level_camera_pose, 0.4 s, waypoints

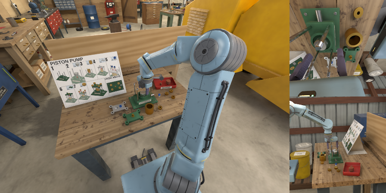R 12 455 517, 1 100 0, 56 0 -83, 70. Base. Camera 573, 0 69 73, 100 0 0
R503614379501600500556500417070 B500500500

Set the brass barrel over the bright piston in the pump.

R510620359501600501539500408070
